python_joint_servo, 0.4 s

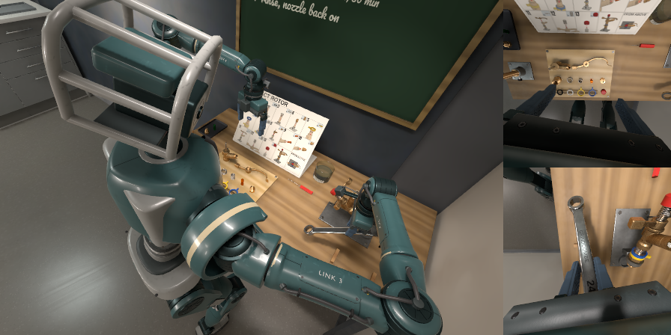R joints 97 65 -101 104 -89 84 101, 445 -331 178, 1 0 -100, 88 47 1, 26. L joints 134 37 -124 111 -59 76 -118, 407 159 302, -1 0 -100, 4 -100 0, 110. Torso joints 427. Base. Camera -73 -396 850, 46 50 -73, 78 -62 7
right.servo_j([1.690, 1.133, -1.771, 1.814, -1.546, 1.464, 1.758])
right.gripper.move(0.026)
left.servo_j([2.337, 0.645, -2.160, 1.929, -1.026, 1.331, -2.067])
left.gripper.move(0.110)
torso.move(0.427)
base.move(0.000, 0.000, 0.000)

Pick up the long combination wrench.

right.servo_j([1.667, 1.226, -1.768, 1.753, -1.564, 1.457, 1.839])
right.gripper.move(0.000)
left.servo_j([2.338, 0.646, -2.160, 1.929, -1.026, 1.331, -2.067])
